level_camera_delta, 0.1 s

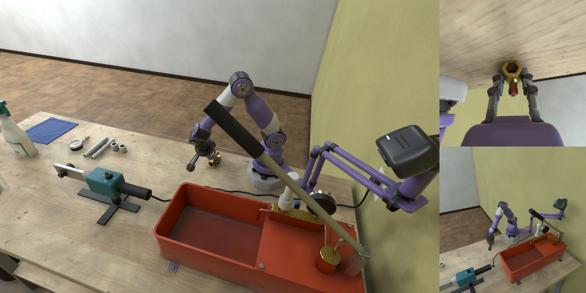R -12 664 731, 31 87 38, -78 0 63, 27. Camera 684, 1 63 78, 100 -2 0

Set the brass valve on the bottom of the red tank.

R500497500500500500473
